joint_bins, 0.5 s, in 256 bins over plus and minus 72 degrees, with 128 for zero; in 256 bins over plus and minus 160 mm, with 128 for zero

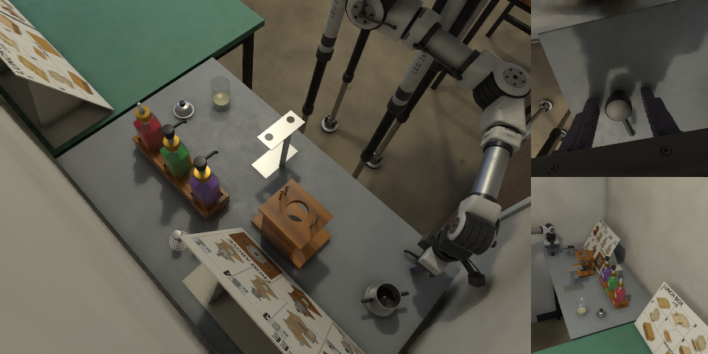R joints -100 85 95 83 95 85 106, 543 495 15, -1 1 -100, 100 0 -1, 50. Torso joints 629. Base. Camera 1008 329 899, -36 -27 -89, -69 72 6

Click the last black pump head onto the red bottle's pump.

128 128 128 128 128 128 128 0 128 128 128 128
